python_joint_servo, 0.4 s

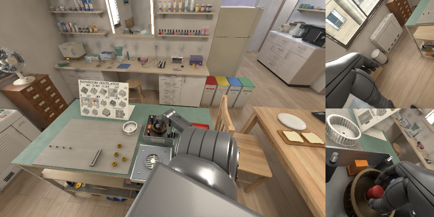R joints -17 35 26 87 33 -50 10, 372 -567 81, 0 0 -100, 86 -51 0, 29, tips 13 19 105, 20 60 105, 5 60 105, -8 34 55, -18 33 50. L joints -56 73 75 129 79 -75 23, 384 414 421, 0 0 -100, -100 0 0, 81, tips 13 10 103, 18 -89 104, 3 -90 105, -11 -90 102, -24 -88 86. Torso joints 879. Base. Head -62 42. Camera 90 -75 757, 34 -66 -67, -89 -46 0
right.servo_j([-0.302, 0.610, 0.462, 1.520, 0.568, -0.869, 0.174])
right.gripper.move(0.029)
right.move_thumb(0.013, 0.019, 0.105)
right.move_index(0.020, 0.060, 0.105)
right.move_middle(0.005, 0.060, 0.105)
right.move_ring(-0.008, 0.034, 0.055)
right.move_little(-0.018, 0.033, 0.050)
left.servo_j([-0.986, 1.280, 1.311, 2.246, 1.383, -1.313, 0.406])
left.gripper.move(0.081)
left.move_thumb(0.013, 0.010, 0.103)
left.move_index(0.018, -0.089, 0.104)
left.move_middle(0.003, -0.090, 0.105)
left.move_ring(-0.011, -0.090, 0.102)
left.move_little(-0.024, -0.088, 0.086)
torso.move(0.879)
base.move(0.000, 0.000, 0.000)
head.move(-1.089, 0.732)

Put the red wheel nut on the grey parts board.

right.servo_j([-0.305, 0.613, 0.465, 1.516, 0.575, -0.866, 0.170])
right.move_index(0.020, 0.060, 0.106)
right.move_middle(0.005, 0.061, 0.105)
head.move(-1.087, 0.732)
